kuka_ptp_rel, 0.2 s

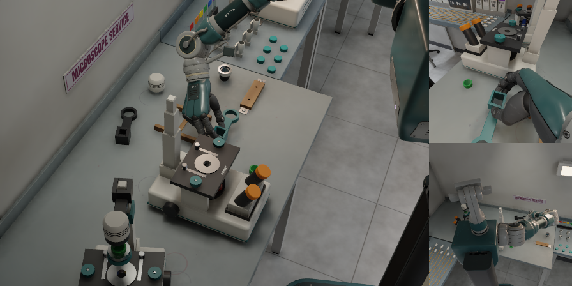R joints 62 48 -106 64 -37 64 103, 423 -218 58, -51 15 -85, 27 96 1, 29, tips 15 26 124, 23 70 125, 7 70 125, -10 42 57, -22 42 51. Torso joints 828. Base. Camera 385 862 1186, 3 -68 -73, -99 -9 5

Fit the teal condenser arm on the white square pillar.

PTP_REL {A1 3.82, A2 5.62, A3 0.90, A4 9.56, A5 -0.54, A6 -2.13, A7 4.16}
GRIP(14.2)
SET_ring({ring_x -0.9, ring_y 1.5, ring_z -1.3})
